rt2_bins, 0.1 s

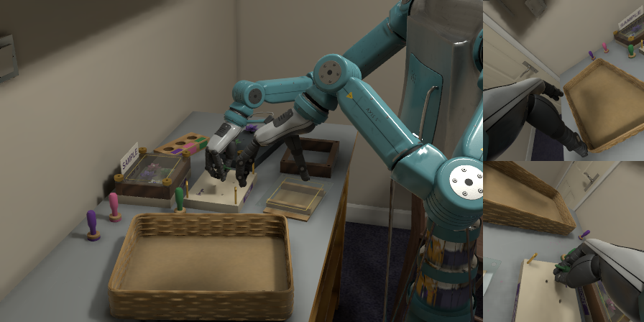R 562 -174 864, 0 0 -100, 81 58 0, 0, tips 15 43 124, 24 50 126, 7 51 125. L 478 233 1056, 0 0 -100, -100 0 0, 96, tips 15 12 123, 21 -106 124, 4 -106 125. Base. Camera 609 1219 1547, -6 -91 -42, -100 7 -1

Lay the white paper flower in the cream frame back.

0 127 126 128 128 128 116 255 128 128 128 128 128 128 128 128 128 128 128 128 128 128 128 0 128 128 128 128 128 128 128 128 128 128 128 128
